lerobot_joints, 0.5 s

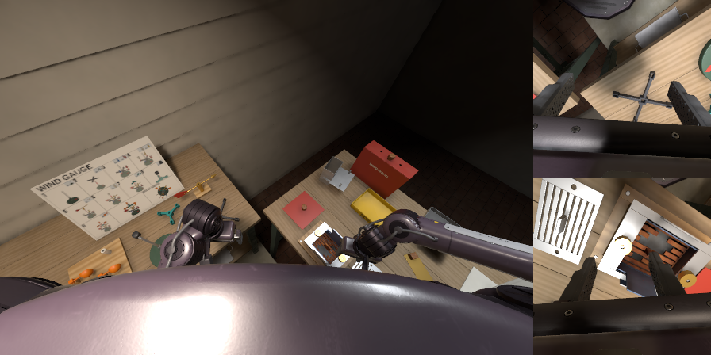R joints 25 75 -73 120 -52 -34 137, 246 -292 132, -1 0 -100, 28 96 0, 60. L joints -31 9 -16 135 -5 -103 23, 269 148 234, 0 0 -100, 0 100 0, 110. Torso joints 945. Base. Camera 122 -1 842, 54 1 -84, 1 -100 0
{"right_j1.pos": 24.5, "right_j2.pos": 75.1, "right_j3.pos": -73.4, "right_j4.pos": 119.7, "right_j5.pos": -52.2, "right_j6.pos": -34.1, "right_j7.pos": 136.7, "right_grip.pos": 55, "left_j1.pos": -31.3, "left_j2.pos": 8.5, "left_j3.pos": -16.0, "left_j4.pos": 135.3, "left_j5.pos": -5.2, "left_j6.pos": -103.1, "left_j7.pos": 23.1, "left_grip.pos": 100, "t1.pos": 945.0, "forward.pos": 0.0, "left.pos": 0.0, "turn_left.pos": 0.0}

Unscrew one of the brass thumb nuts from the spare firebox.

{"right_j1.pos": 23.0, "right_j2.pos": 71.2, "right_j3.pos": -75.6, "right_j4.pos": 113.2, "right_j5.pos": -46.9, "right_j6.pos": -34.2, "right_j7.pos": 152.1, "right_grip.pos": 38, "left_j1.pos": -31.2, "left_j2.pos": 8.5, "left_j3.pos": -16.0, "left_j4.pos": 135.3, "left_j5.pos": -5.2, "left_j6.pos": -103.1, "left_j7.pos": 23.1, "left_grip.pos": 100, "t1.pos": 944.7, "forward.pos": -0.2, "left.pos": -0.1, "turn_left.pos": 0.0}
